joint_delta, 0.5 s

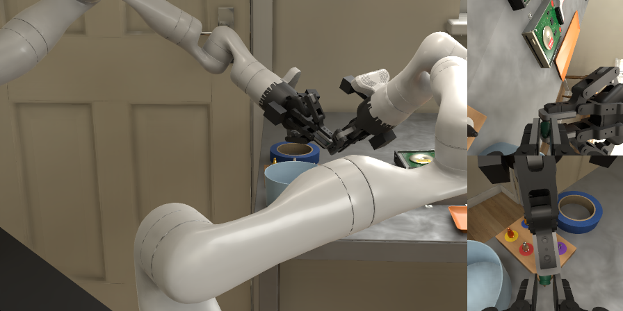R joints -13 83 -92 53 48 66 57, 701 -4 107, 0 73 -68, 100 1 1, 16. L joints -16 63 -36 71 -43 47 25, 701 43 110, 15 -88 -46, 1 -46 89, 9. Camera -395 -948 633, 61 71 -36, 75 -66 -1

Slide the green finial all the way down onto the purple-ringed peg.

R467484475503497539504500 L518458536501527500459497
